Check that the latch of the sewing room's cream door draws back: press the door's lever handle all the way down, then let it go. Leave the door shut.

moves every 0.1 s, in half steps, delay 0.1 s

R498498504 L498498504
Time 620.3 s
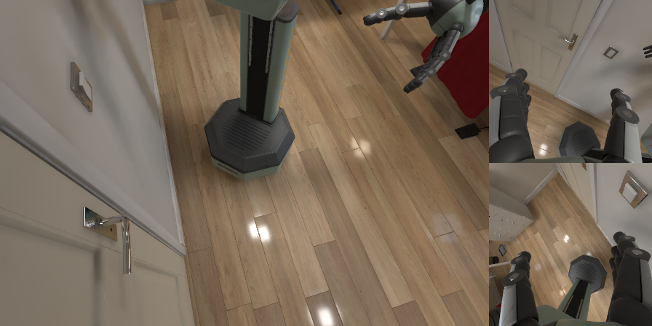C563 R450581394513584448407528522126t500425645i523574647m500574647r477574647e389534487 L571588353417541463449470581126t500576645i523426647m500426647r477426647e637579459

Lt500502499i500498499m500498499r500498499
Lt500510494i500490495m500490495r500490495
Lt500519487i500480489m500480489r500480489
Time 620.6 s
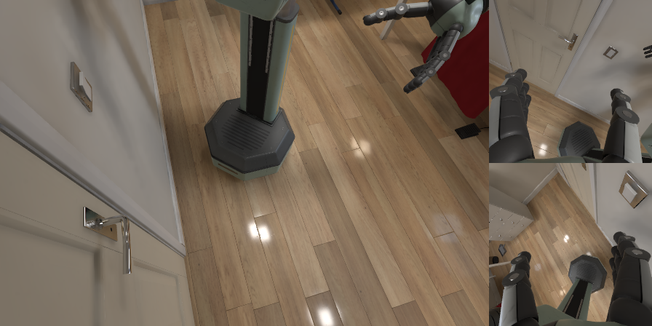C563 R450581394513584448407528522126t500425645i523574647m500574647r477574647e389534487 L571588353417541463449470581126t500578644i523423645m500423645r477423645e637579459

Lt500523482i500478486m500478486r500478486
Lt500519485i500481487m500481487r500481487
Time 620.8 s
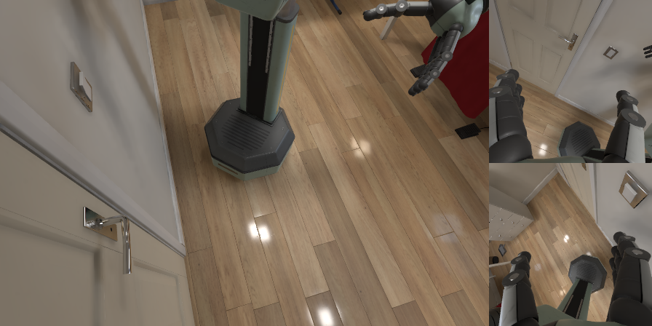C563 R450581394513584448407528522126t500425645i523574647m500574647r477574647e389534487 L571588353417541463449470581126t500593633i523406635m500406635r477406635e637579459

Li500489491m500489491r500489491
hold
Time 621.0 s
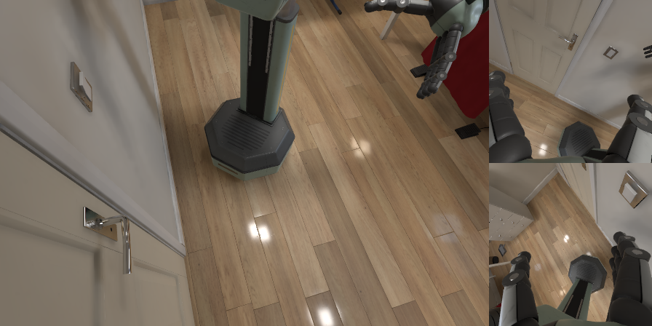C563 R450581394513584448407528522126t500425645i523574647m500574647r477574647e389534487 L571588353417541463449470581126t500600628i523399630m500399630r477399630e637579459

hold
L498498502
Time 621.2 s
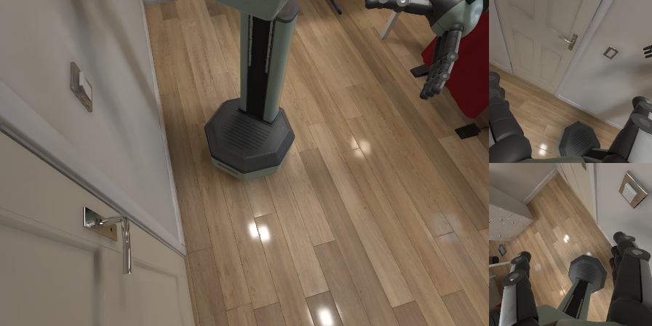C563 R450581394513584448407528522126t500425645i523574647m500574647r477574647e389534487 L571588353417541463449470581126t500602626i523398629m500398629r477398629e637579459

L490504497502498502500t500501499
L475512487506494504500
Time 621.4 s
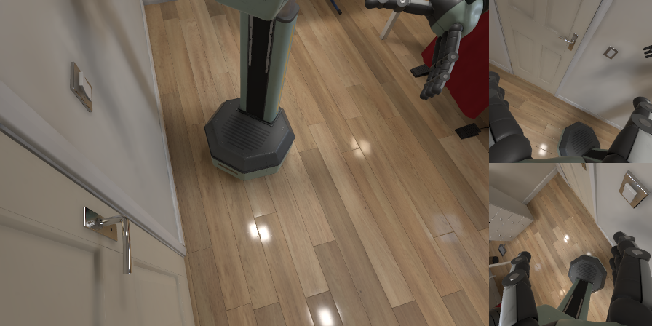C563 R450581394513584448407528522126t500425645i523574647m500574647r477574647e389534487 L570588352417541463449469580126t500602626i523398629m500398629r477398629e637580459

L450524471512490505500
L431534458518486507500
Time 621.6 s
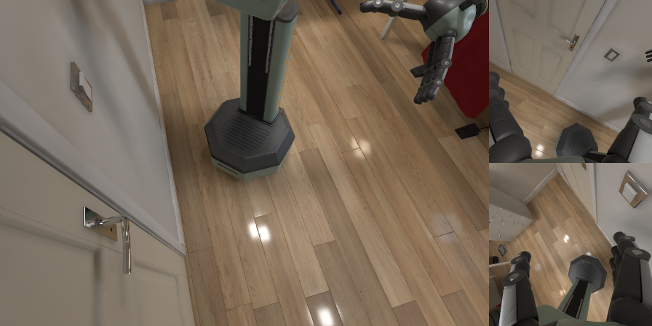C563 R450581395513584448407528522126t500425645i523574647m500574647r477574647e389534487 L563592348418541461446463575126t500603625i523398629m500398629r477398629e638581455

L423540453520484507500
L421540451520482507500
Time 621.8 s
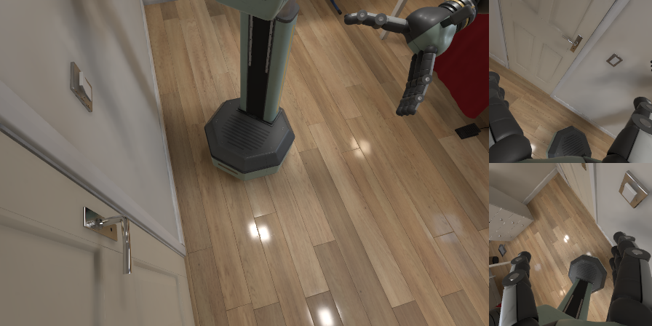C563 R450581394513584448407528522126t500425645i523574647m500574647r477574647e389534487 L557596343419542460443457570126t500603625i523398629m500398629r477398629e639581447

L423540453521482509500
L423540453521484509500
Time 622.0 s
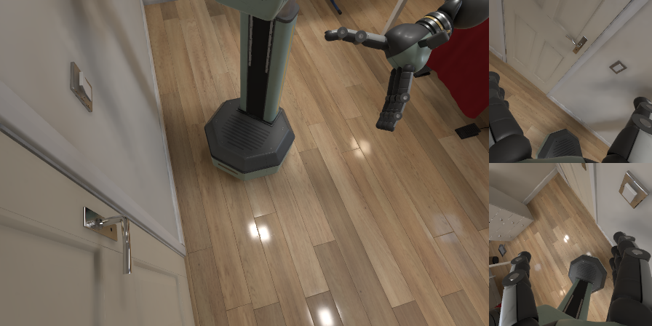C563 R450581394513584448407528522126t500425645i523574647m500574647r477574647e389534487 L549601337420543459440450562126t500603625i523398629m500398629r477398629e640581438

L423540455518484507500e496514404
L425540452518484507500
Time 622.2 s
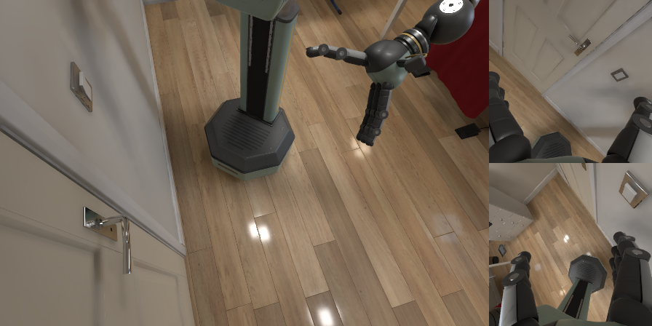C563 R450581394513584448407528522126t500425645i523574647m500574647r477574647e389534487 L540605332421544457438443555126t500603625i523398629m500398629r477398629e639582427

L425540452521482509500
L425540450521482509500
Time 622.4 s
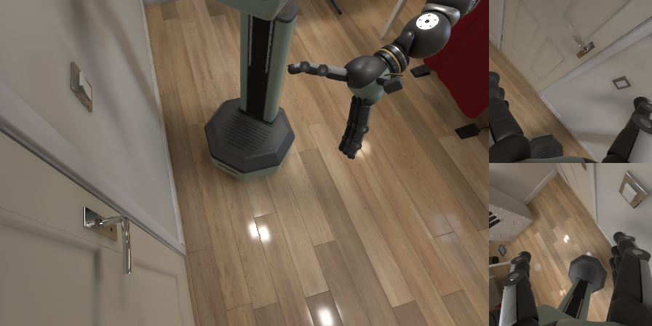C563 R450581394513584448407528522126t500425645i523574647m500574647r477574647e389534487 L532610326422545456437437546126t500603625i523398629m500398629r477398629e638584416

L423540451518484507500
L425540452518484507500
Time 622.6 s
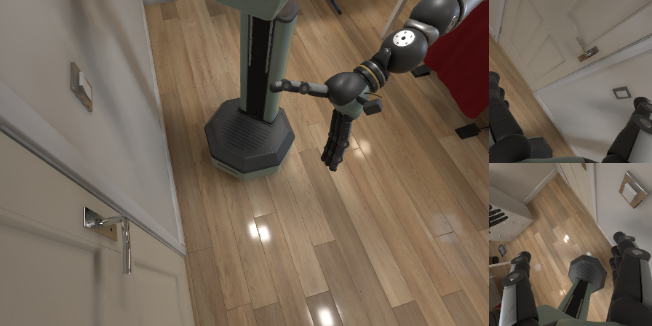C563 R450581394513584448407528522126t500425645i523574647m500574647r477574647e389534487 L524615320424547455437432537126t500603625i523398629m500398629r477398629e634587404

L425540452520482507500
L423540453520482507500
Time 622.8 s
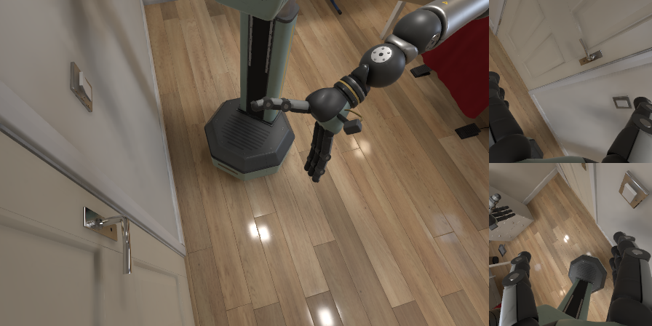C563 R450581394513584448407528522126t500425645i523574647m500574647r477574647e389534487 L515620314425548454436428528126t500603625i523398629m500398629r477398629e629591393

L423538455518484507500
R500500504 L423540455521484509500
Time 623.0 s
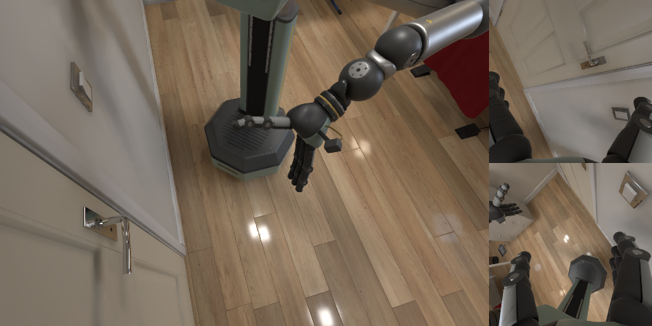C563 R450581394513584448407528522126t500425645i523574647m500574647r477574647e389534487 L507624309427550454437424518126t500603625i523398629m500398629r477398629e622596384

L423540453521482509500
L423538453520482507500
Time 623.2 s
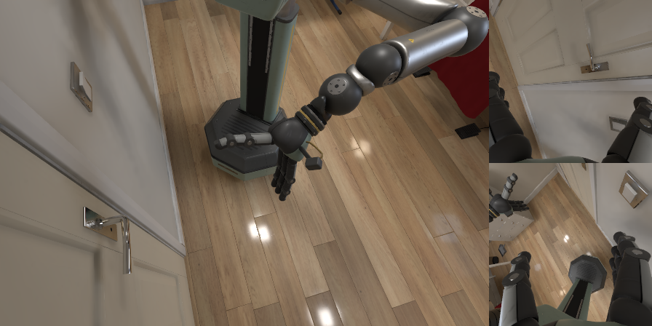C563 R450581394513584448407528522126t500425645i523574647m500574647r477574647e389534487 L498629303428551453439421508126t500603625i523398629m500398629r477398629e615600375

L423538453520482507500e420528435
L423536455521482509500e414522441
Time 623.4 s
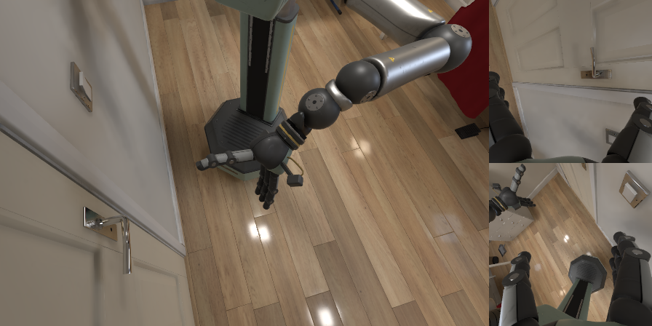C563 R450581394513584448407528522126t500425645i523574647m500574647r477574647e389534487 L490634297430553453441419497126t500603625i523398629m500398629r477398629e606603368

L421534455523482509500e411528447
L421534455523480509500e405526452
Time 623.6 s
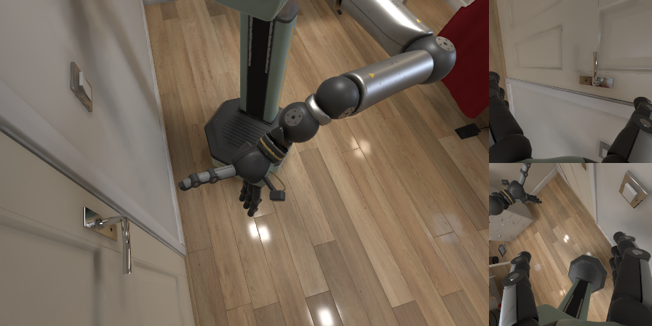C563 R450581394513584448407528522126t500425645i523574647m500574647r477574647e389534487 L481638292431555453444418486126t500603625i523398629m500398629r477398629e596606362

L427530460521482509500
L438524468518484507500
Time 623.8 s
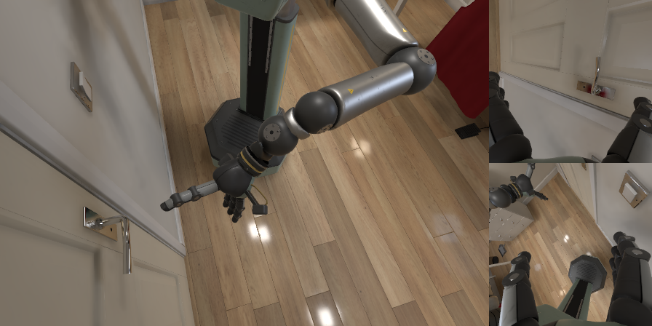C563 R450581394513584448407528522126t500425645i523574647m500574647r477574647e389534487 L473641287432557453448418475126t500603625i523398629m500398629r477398629e587609358

L459516478512488505500
L475508487506492504500
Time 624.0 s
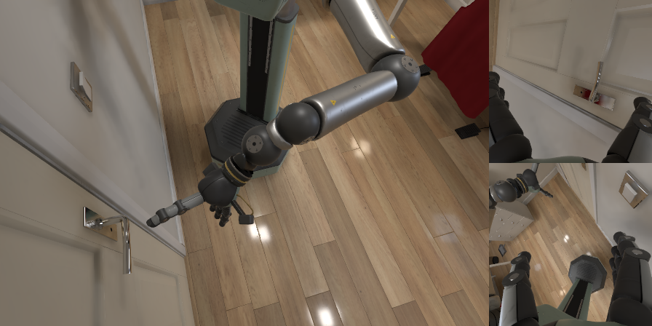C563 R450581394513584448407528522126t500425645i523574647m500574647r477574647e389534487 L468644284433558453451419468126t500603625i523398629m500398629r477398629e580610356

L490502497
hold
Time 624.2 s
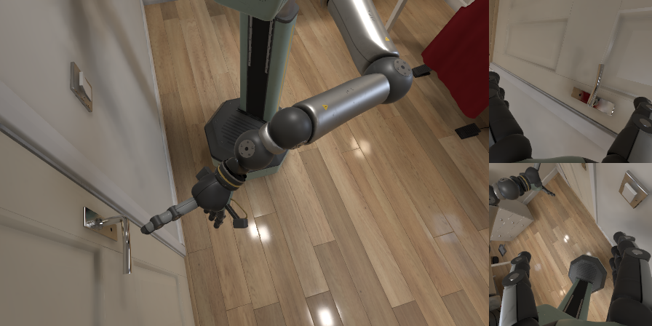C563 R450581394513584448407528522126t500425645i523574647m500574647r477574647e389534487 L466644283434558453452419466126t500603625i523398629m500398629r477398629e579610355

L500498502500500500500
hold
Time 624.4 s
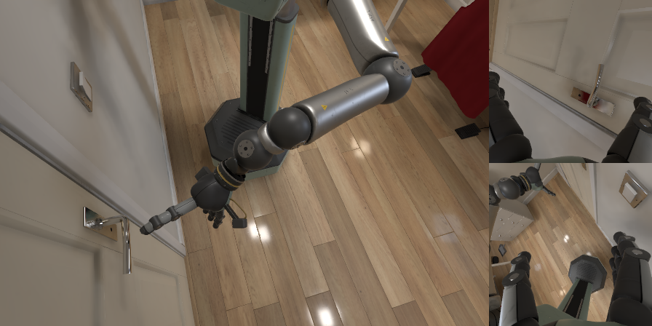C563 R450581395513584448407528522126t500425645i523574647m500574647r477574647e389534487 L466644283434558453452419466126t500603625i523398629m500398629r477398629e579610355

L496498502
L484500493
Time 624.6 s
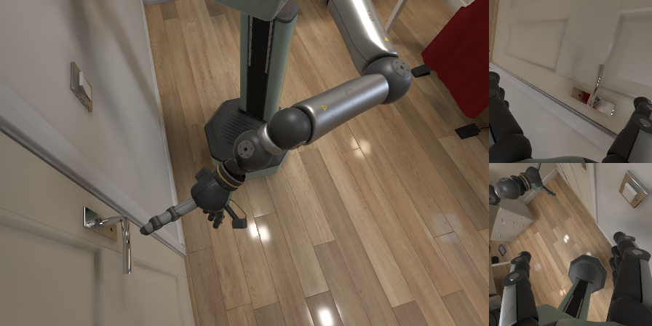C563 R450581394513584448407528522126t500425645i523574647m500574647r477574647e389534487 L466644283434558453452419466126t500603625i523398629m500398629r477398629e578610355

L467502484
L450506475
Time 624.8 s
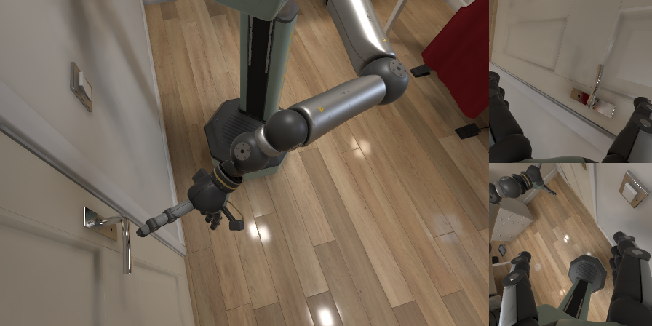C563 R450581394513584448407528522126t500425645i523574647m500574647r477574647e389534487 L461645280434558453452419466126t500603625i523398629m500398629r477398629e574610354

L438510470
L438516470
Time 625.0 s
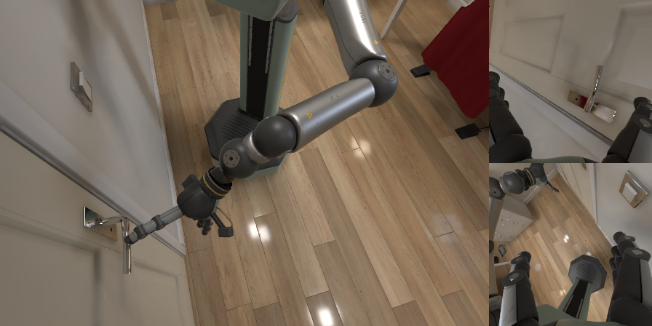C563 R450581394513584448407528522126t500425645i523574647m500574647r477574647e389534487 L454647277434559453452419466126t500603625i523398629m500398629r477398629e566611353

L448522475
L465528482
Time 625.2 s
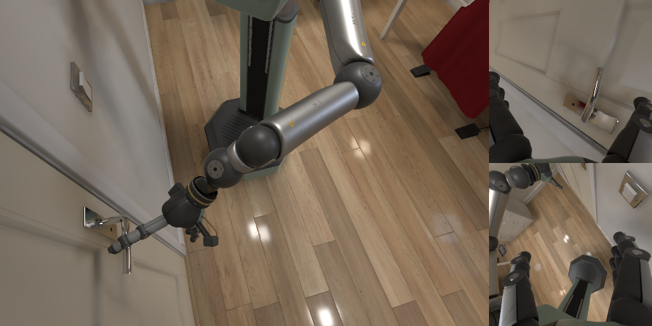C563 R449581394513584448407528522126t500425645i523574647m500574647r477574647e389534487 L450649274434559453452419466126t500603625i523398629m500398629r477398629e559611352

L479532489
L492536496500500500500
